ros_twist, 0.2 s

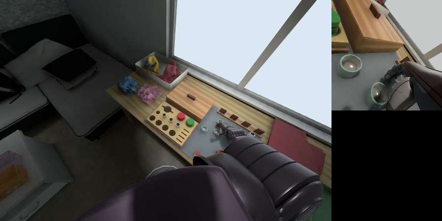R 259 -463 800, 0 0 -100, 86 -51 0, 62, tips 13 2 104, 20 77 105, 5 77 105, -8 34 55, -18 34 49. Base. Head -21 57. Camera 114 -28 1510, 51 -19 -84, -35 -94 0

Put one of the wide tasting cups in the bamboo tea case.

twist: {linear: {x: -0.001, y: 0.002, z: -0.024}, angular: {x: 0.00, y: 0.00, z: 0.00}}
gripper: {position: 0.063}
thumb: {thumb_x: 0.000, thumb_y: 0.000, thumb_z: 0.000}
index: {index_x: 0.000, index_y: 0.000, index_z: 0.000}
middle: {middle_x: 0.000, middle_y: 0.000, middle_z: 0.000}
ring: {ring_x: 0.000, ring_y: 0.000, ring_z: 0.000}
little: {little_x: 0.000, little_y: 0.000, little_z: 0.000}
cmd_vel: {linear: {x: 0.000, y: 0.000}, angular: {z: 0.00}}
head: {pan: 0.00, tilt: 0.00}
